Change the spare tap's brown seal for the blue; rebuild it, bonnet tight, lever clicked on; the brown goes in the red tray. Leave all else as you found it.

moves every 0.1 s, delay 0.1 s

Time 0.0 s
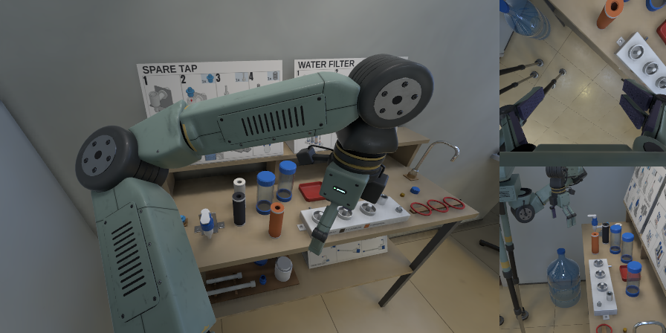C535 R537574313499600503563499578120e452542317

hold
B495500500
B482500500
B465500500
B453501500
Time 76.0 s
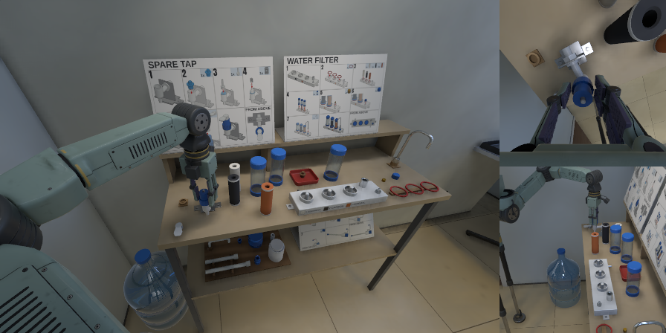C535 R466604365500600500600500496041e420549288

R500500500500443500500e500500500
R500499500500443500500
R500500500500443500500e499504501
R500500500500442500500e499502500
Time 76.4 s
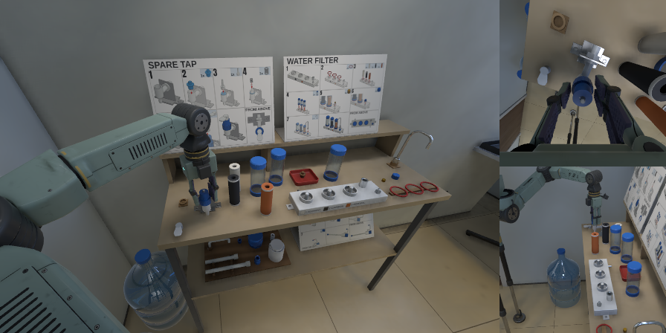C535 R466604365500600500579500562041e421548287

R500500500500442500500e499504501
R500500500500442500500e500501501
R500500500500443500500
R500500500500443500500
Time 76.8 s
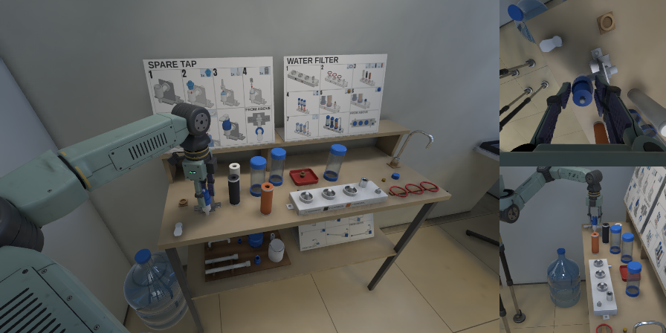C535 R466604365500600500507500600041e420549287

R500499500500445500460
R501499500500463500500e503491498
R500500500500487500500
R500501500500518500500
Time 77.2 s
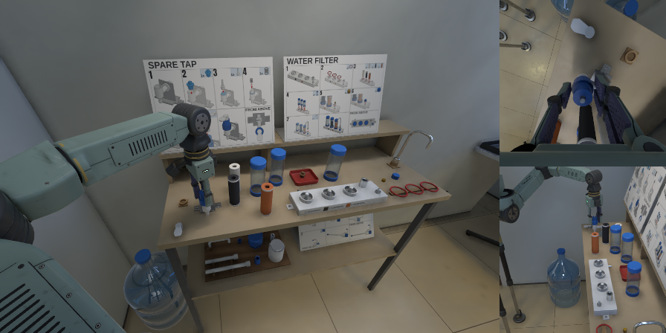C535 R466604365500600500440500580037e422544286

R500501500500543500500
R500501500500556500500
R500501500500558500500
R500501500500560500500
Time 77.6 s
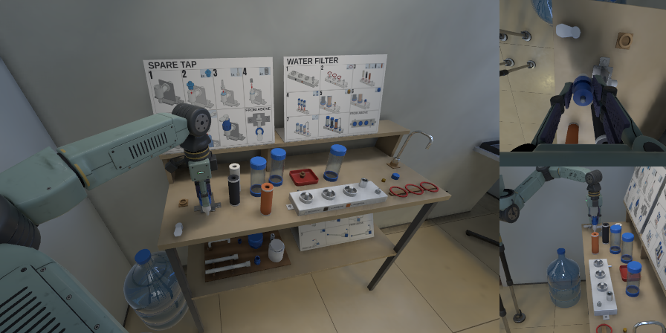C535 R466604365500600500492500600033e420550288

R500501500500559500500
R500501500500559500500e496519505
R500501501500557500500
R500501501500558500500
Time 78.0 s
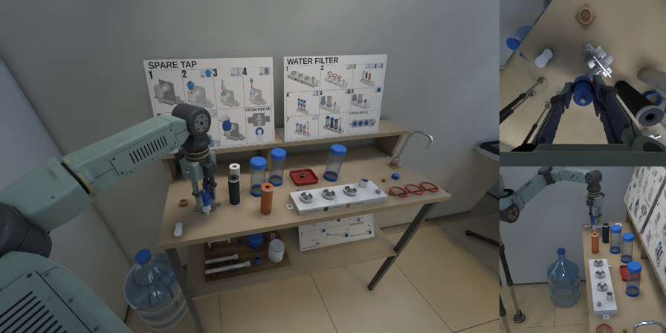C535 R466604365500600500561500579033e419555289

R500501501500559500500
R500501501500558500500e500502501
R501501501500558500500
R501501501500557500500e500504502
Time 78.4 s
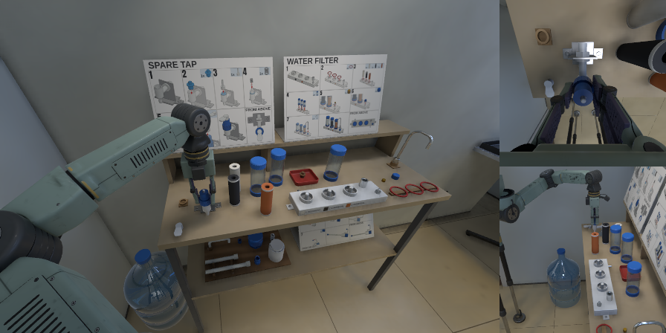C535 R466604365500600500600500508033e418559290

R501501500500558500500e501495499
R501501500500558500500
R501501500500559500500
R501501500500559500500e500500500
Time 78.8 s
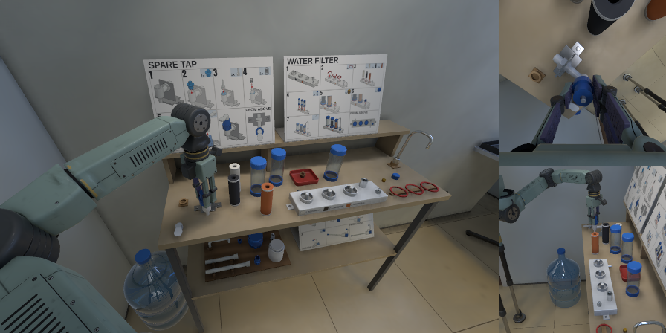C535 R465604365500600500567500426033e418560290

R501501500500559500500e501494499
R501501500500558500500
R501501500500559500500e500505502
R501501500500559500500e500498499
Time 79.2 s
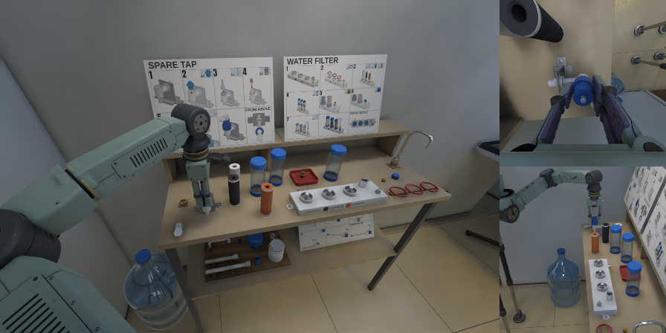C535 R466604365500600500490500401033e418560290

R501501500500558500500
R501501500500559500500e499503500
R501501499500559500500e500497498
R501501499500559500500
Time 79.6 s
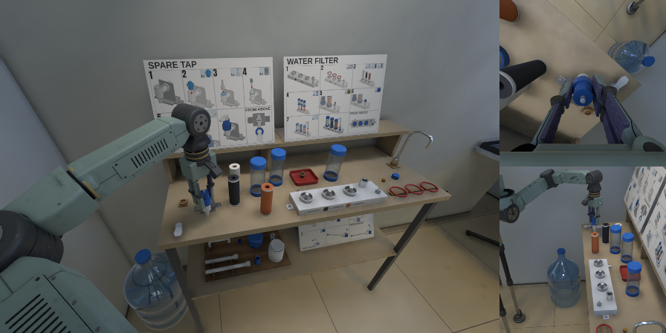C535 R466604365500600500427500432033e418560290

R500501499500558500500
R500501500500558500500
R500501500500554500500
R500501500500536500500
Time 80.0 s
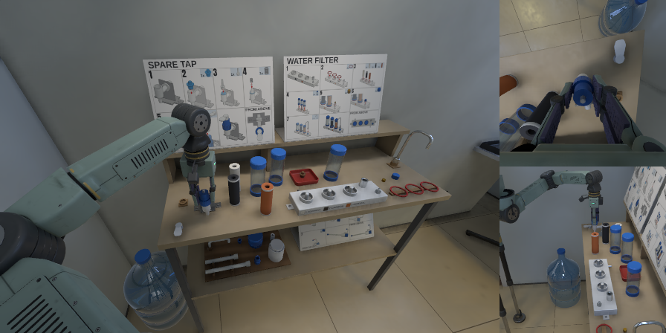C535 R466604365500600500402500519033e418563291

hold
R500501500500502500500
hold
hold
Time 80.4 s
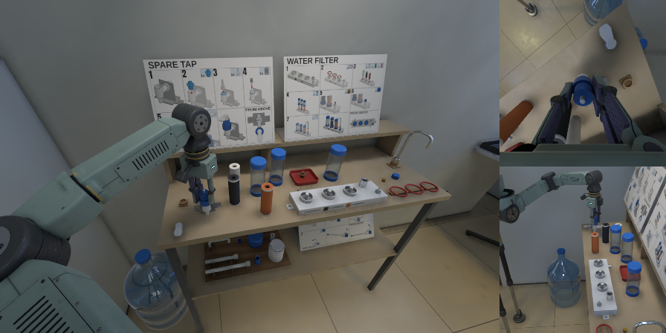C535 R466604365500600500408500540033e418564292

R500501500500499500510
R500501500500499500508
hold
hold
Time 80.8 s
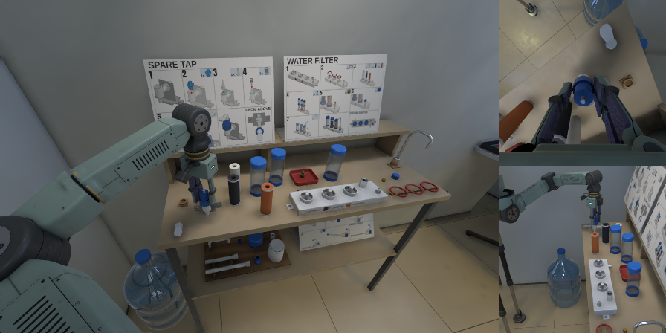C535 R466604365500600500408500539041e418564292

R499500500500496500500
R500499500500477500500
R500499500500456500500
R500500500500445500500
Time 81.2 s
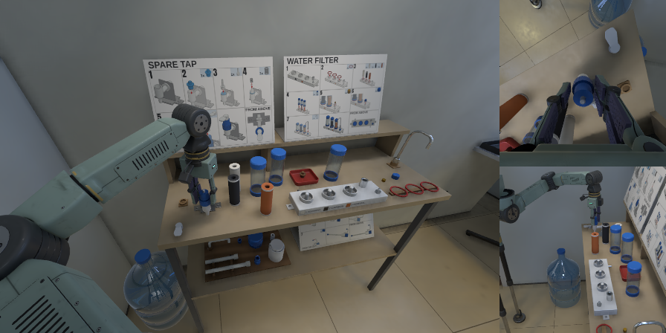C535 R466604365500600500402500519041e418563291

R500500500500442500500e501484494
R500500500500442500500
R500499500500442500500
R500500500500443500500
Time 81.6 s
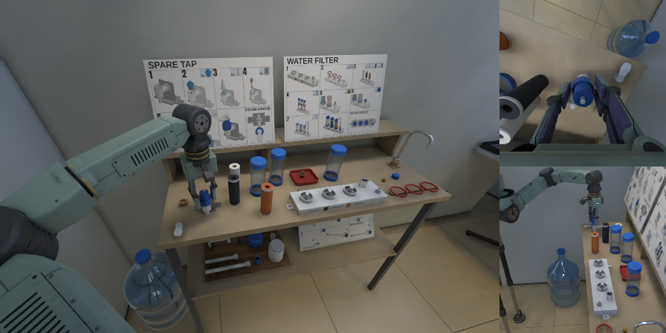C535 R466604365500600500419500442041e419557290

R500500500500442500500
R500500500501443500500
R500500500500442500500
R500500500500442500500e501495498
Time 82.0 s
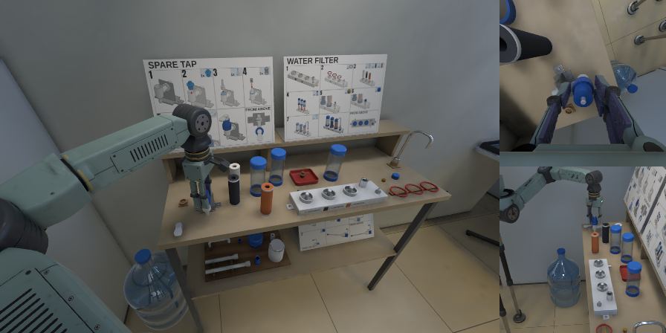C535 R466604365500600500487500401041e420551288

R500499500500442500500e500498499
R500500500500442500500e500497498
R500500500500442500500e499501499
R500500500500442500500
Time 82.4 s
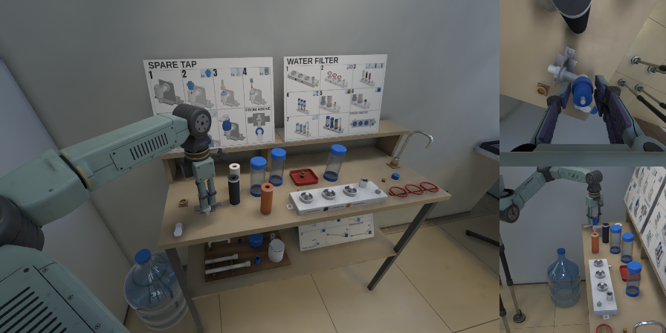C535 R466604365500600500565500424041e421549288

R500500500500443500500e499503500
R499500500500443500500e499501499
R500500500500442500500e500499499
R500500500500442501500e500500500
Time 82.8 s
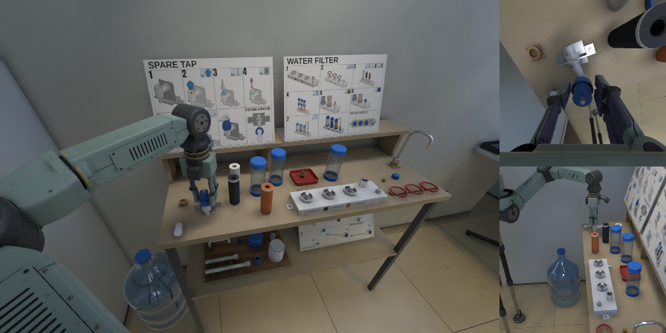C535 R466604365500600500600500506041e421549287

R500500500500442501500
R500500500500442500500e499504501
R500499500500442500500e499502500
R500500500500443500500e500499499
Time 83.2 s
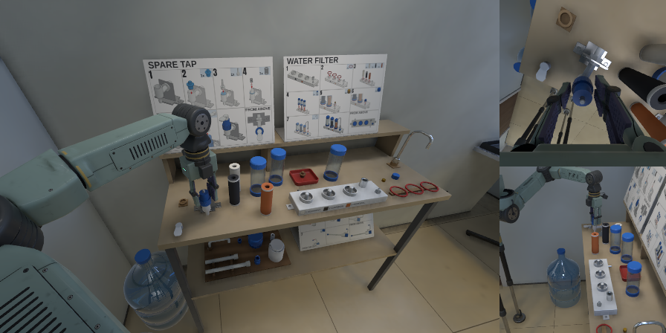C535 R466604365500600500563500578041e420550288

R500500500500443500500e500500500
R500500500500443500500
R500500500500443500500e499503501
R500500500500443500500e499502500
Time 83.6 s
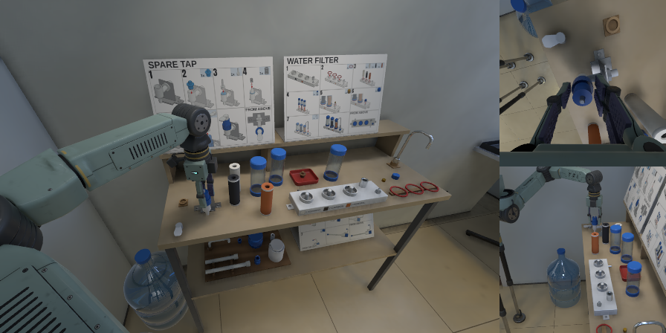C535 R466604365500600500496500600041e421549287

R500500500500446500460
R500500500500462500500
R500499500500485500500
R500500500500518500500
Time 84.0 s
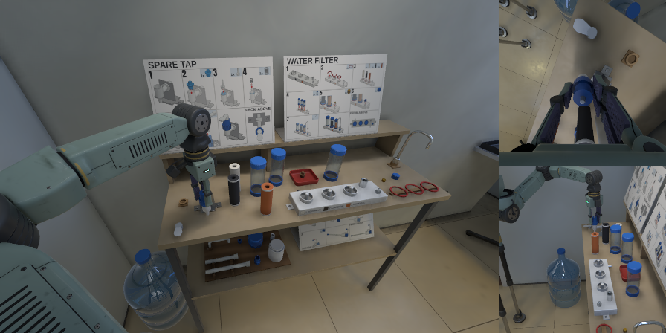C535 R466604365500600500438500578034e421547287

R500500500500543500500
R500500500500556500500e494519504
R500500500500557500500
R500500500500559500500
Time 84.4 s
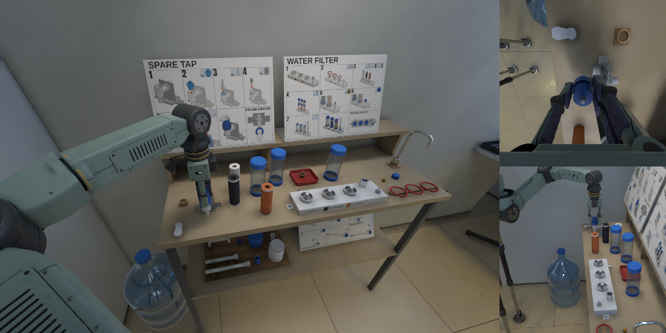C535 R466604365500600500502500600033e419553288

R500500500500559500500
R500500500500559500500
R500500500500558500500
R501500500500558500500e499507502
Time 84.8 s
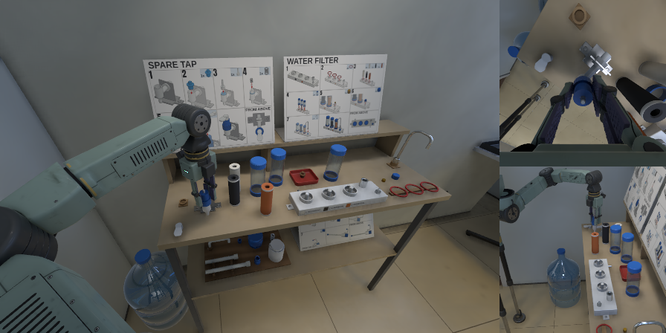C535 R466604365500600500569500573033e419557289

R501500500500558500500e500500500
R501500500500558500500
R500501500500558500500e500505502
R501500500500559500500e501497500
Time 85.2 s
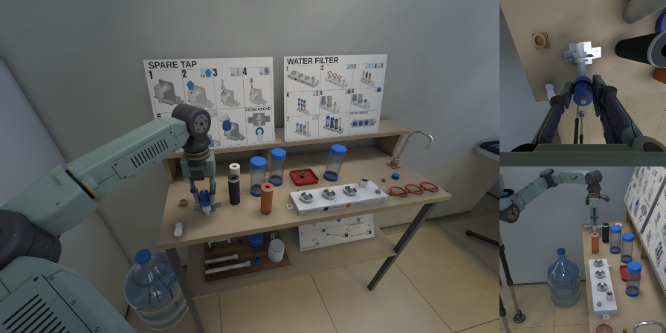C535 R466604365500600500600500499033e418559290

R501500500500559500500
R501501500500559500500
R501501500500559500500e500498499
R501501500500559500500
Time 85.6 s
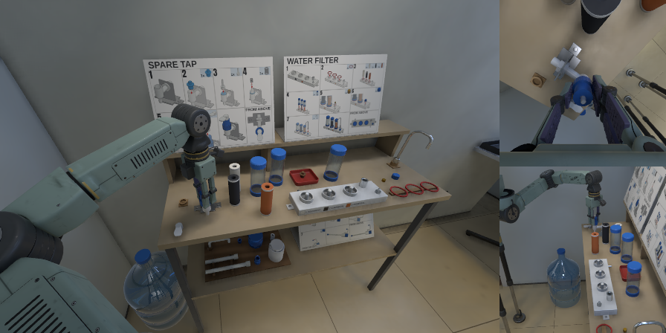C535 R466604365500600500566500425033e418560290

R501501500500557500500
R501501500500559500500e501497500
R501501500500558500500
R501501500500557500500
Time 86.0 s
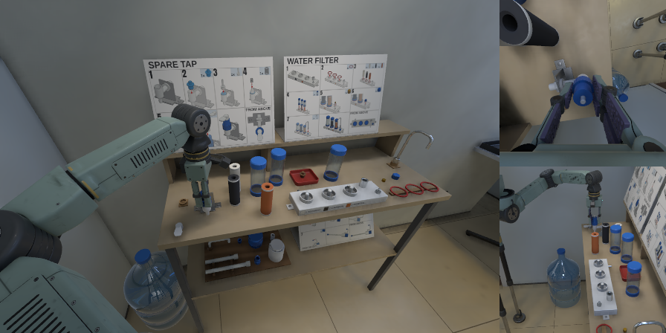C535 R466604365500600500490500401033e418559290

R500501500500558500500e500500500
R500501500500558500500e501494499
R500501500500559500500
R500501500500558500500e500504502
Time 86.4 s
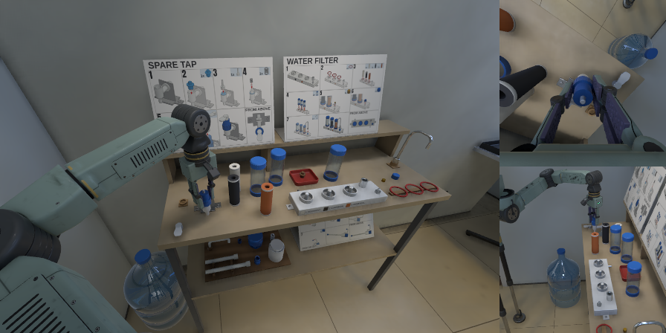C535 R466604365500600500419500441033e418559290

R500501500500558500500e500498499
R500501500500558500500
R500501500500555500500
R500501500500535500500
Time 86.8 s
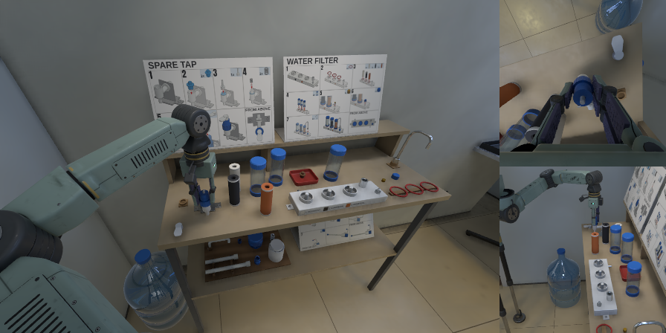C535 R466605365500600500402500519033e418560290

R500501500500514500500
hold
hold
R500501500500499500510
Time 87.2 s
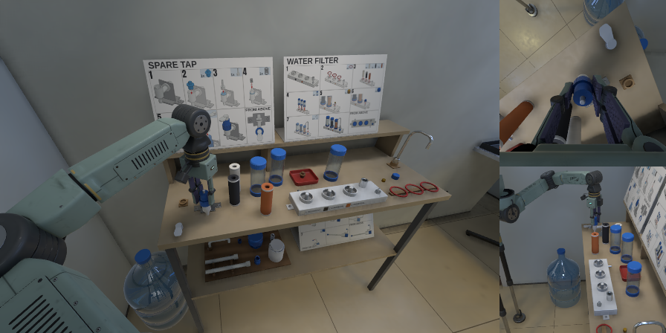C535 R466605365500600500408500540033e418562291

R500501500500499500508
hold
hold
R500499500500496500500
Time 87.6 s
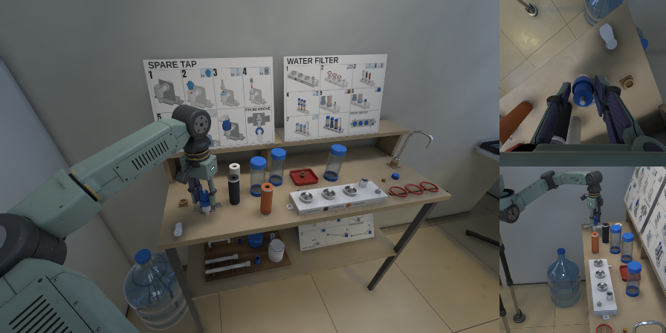C535 R466605365500600500408500539041e418562291

R500499500500478500500
R500500500500459500500
R500500500500449500500e501485494
R500500500500445500500
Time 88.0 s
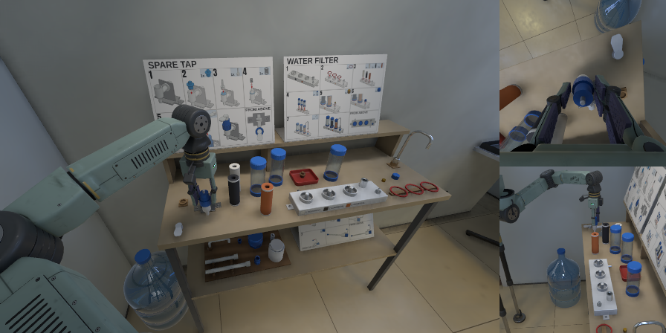C535 R466605365500600500400500492041e418558290

R500499500500446500500
R500500500500446500500
R500500500500447500500
R500500500500446500500
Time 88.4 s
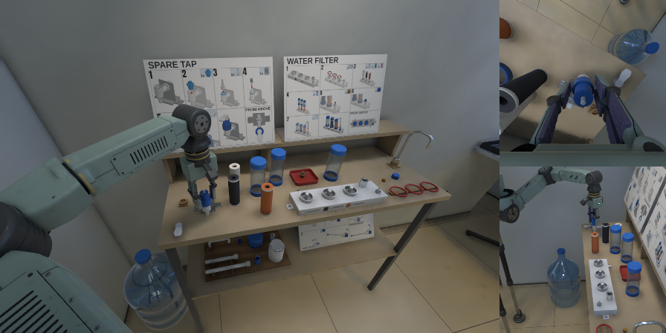C535 R466605365500600500427500432041e419554289

R500499500500445500500
R499499500500445500500e500498499
R499500500500445500500
R500501500500446500500e501497499
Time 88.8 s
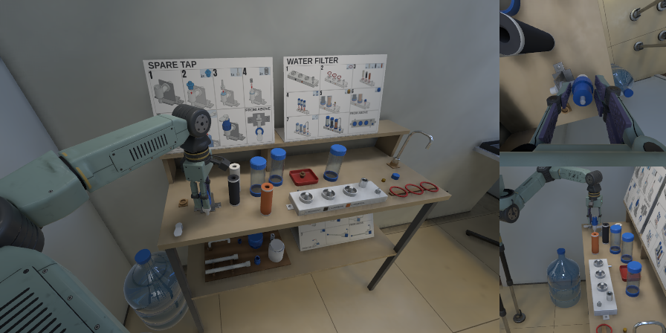C535 R466605365500600500506500400041e420550287

R500500500500446500500e500501500
R500499500500446500500
R500500500500446500500e499505502
R500500500500445501500
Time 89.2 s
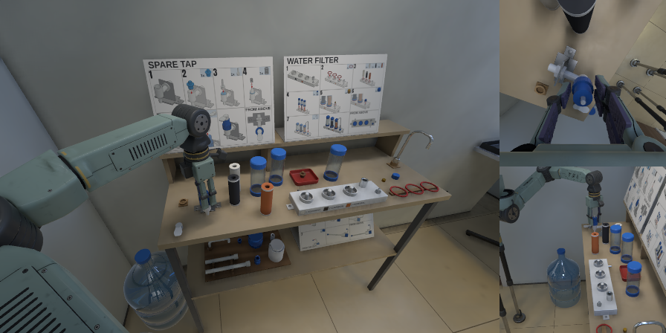C535 R466604365500600500574500433041e420549287

R500500500500445500500e501496499
R500500500500447500500e499501500
R500500500500447500500e499503500
R500500500500446500500e499504501
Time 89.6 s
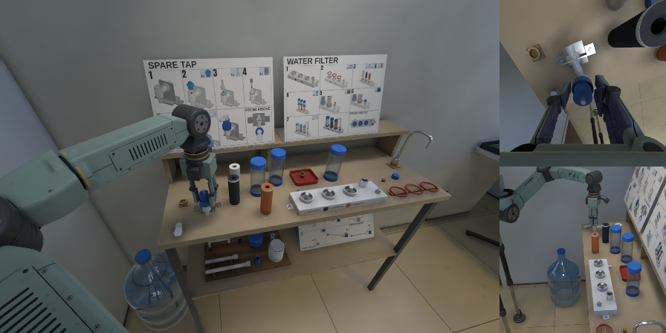C535 R466605365500600500600500493041e420549287

R500500500500444500500e500502501
R500500500500446500500
R500501500500445500500e501498500
R500499500500449500460e499502500
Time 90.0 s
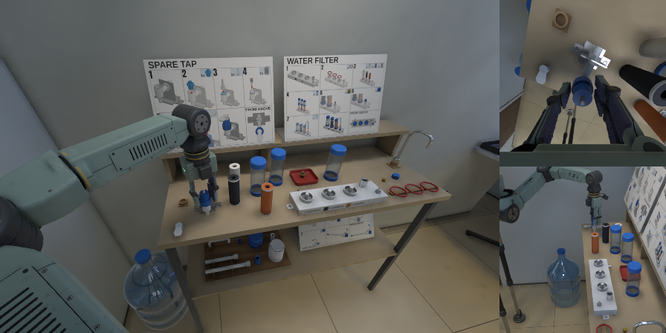C535 R466604365500600500575500566041e420549287

R500500500500466500500
hold
R500500500500514500500
R501500500500536500500
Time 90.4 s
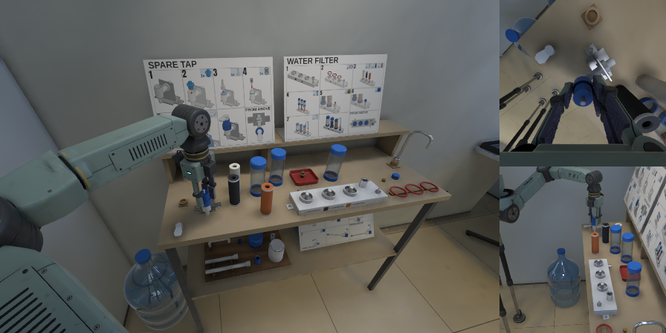C535 R466605365500600500550500587034e420550287

R501500500500547500500
R501500500500549500500
R501500500500550500500
R501500500500550500500
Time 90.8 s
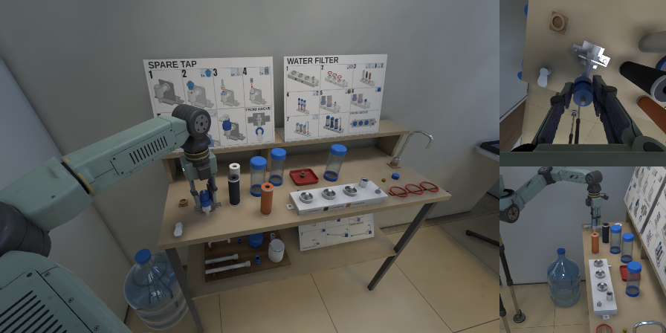C535 R466605365500600500593500536033e419555289

R501500500500549500500e497516504
R501500500500549500500
R501500500500549500500
R501500500500548500500e500498499
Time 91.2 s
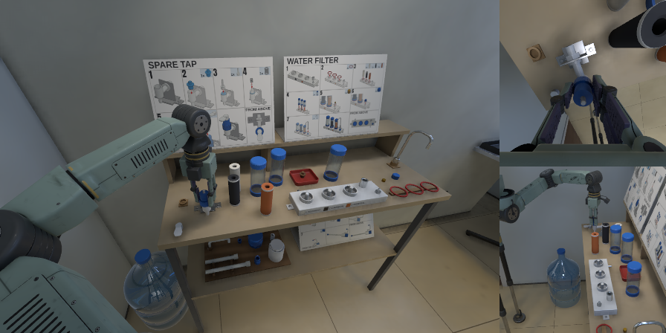C535 R466605365500600500597500476033e418559290

R501500500500543500500e501493498
R501500500500538500500
R500500500500536500500
R500500500500536500500
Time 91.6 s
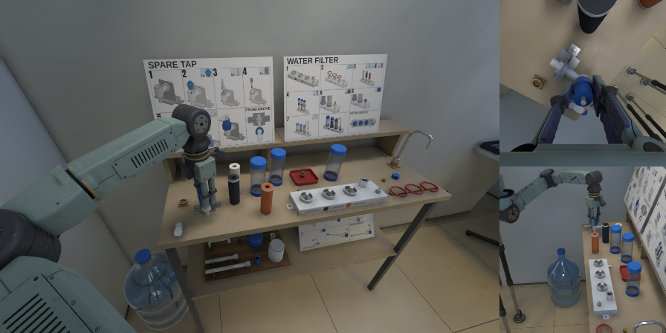C535 R466605365500600500563500422033e418560290

R500500500500536500500e500499500
R501501500500534500500e501492498
R500501499500523500500
hold
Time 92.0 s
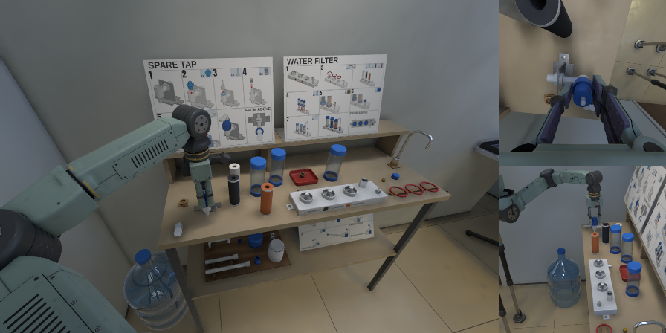C535 R466605365500600500527500404034e418559290

hold
hold
R500500500500501500515
hold
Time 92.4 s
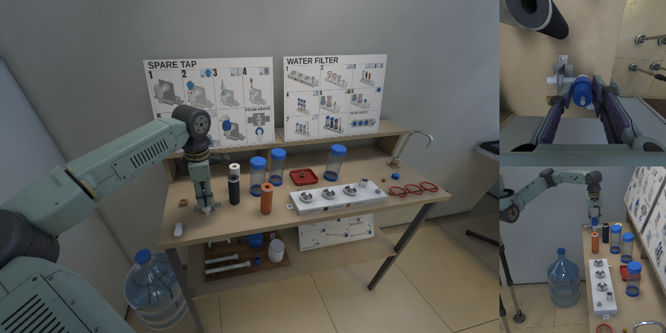C535 R466605365500600500524500403033e418559290

hold
hold
hold
hold
R500493500
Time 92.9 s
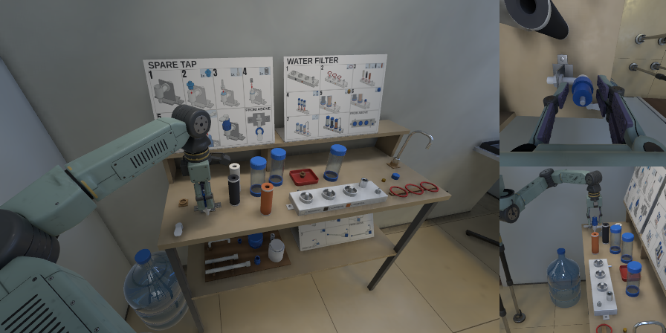C535 R466605365500600500523500403048e418559290

R500480500500498500500
R499465500503490501492
R497454499507478501500
R492455496509471500500
